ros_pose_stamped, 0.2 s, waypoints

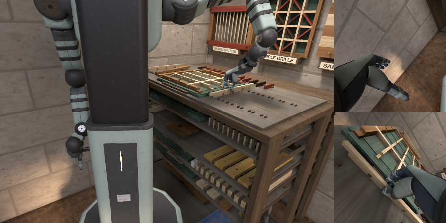R 168 -472 865, 0 1 -100, 87 50 1, 9, tips 13 29 105, 20 50 106, 5 51 105, -8 34 55. L 155 257 491, 7 3 -100, -90 -42 -8, 81, tips 13 10 103, 18 -89 104, 3 -89 105, -11 -90 102. Base. Camera -739 -89 1150, 91 -9 -40, -9 -100 3
right_pose: {position: {x: 0.1680, y: -0.4724, z: 0.8651}, orientation: {x: -0.500, y: -0.866, z: -0.004, w: 0.000}}
right_gripper: {position: 0.0090}
right_thumb: {thumb_x: 0.0129, thumb_y: 0.0288, thumb_z: 0.1045}
right_index: {index_x: 0.0202, index_y: 0.0499, index_z: 0.1057}
right_middle: {middle_x: 0.0048, middle_y: 0.0510, middle_z: 0.1049}
right_ring: {ring_x: -0.0084, ring_y: 0.0339, ring_z: 0.0554}
left_pose: {position: {x: 0.1552, y: 0.2571, z: 0.4906}, orientation: {x: -0.842, y: 0.538, z: -0.019, w: 0.032}}
left_gripper: {position: 0.0806}
left_thumb: {thumb_x: 0.0126, thumb_y: 0.0103, thumb_z: 0.1033}
left_index: {index_x: 0.0178, index_y: -0.0890, index_z: 0.1043}
left_middle: {middle_x: 0.0034, middle_y: -0.0895, middle_z: 0.1053}
left_ring: {ring_x: -0.0106, ring_y: -0.0901, ring_z: 0.1021}
base: {forward: 0.0000, left: 0.0000, turn_left: 0.000}

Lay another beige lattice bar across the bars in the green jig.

right_pose: {position: {x: 0.1679, y: -0.4722, z: 0.8644}, orientation: {x: -0.500, y: -0.866, z: -0.004, w: 0.000}}
right_gripper: {position: 0.0029}
right_thumb: {thumb_x: 0.0129, thumb_y: 0.0302, thumb_z: 0.1046}
right_index: {index_x: 0.0202, index_y: 0.0464, index_z: 0.1057}
right_middle: {middle_x: 0.0048, middle_y: 0.0470, middle_z: 0.1055}
right_ring: {ring_x: -0.0084, ring_y: 0.0341, ring_z: 0.0549}
left_pose: {position: {x: 0.1553, y: 0.2569, z: 0.4906}, orientation: {x: -0.842, y: 0.538, z: -0.019, w: 0.032}}
base: {forward: 0.0000, left: 0.0001, turn_left: 0.000}
